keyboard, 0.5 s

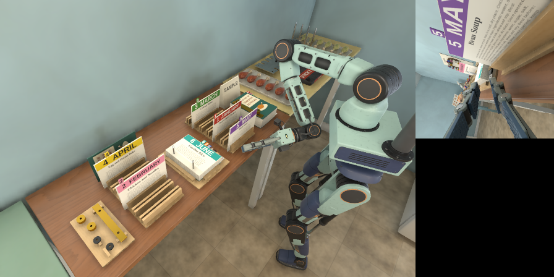R 180 704 684, -96 11 -25, -5 83 55, 24. Base. Camera 744, 2 69 72, 100 -2 0

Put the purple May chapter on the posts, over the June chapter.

> d71 r24 w79 i16 q13 j1
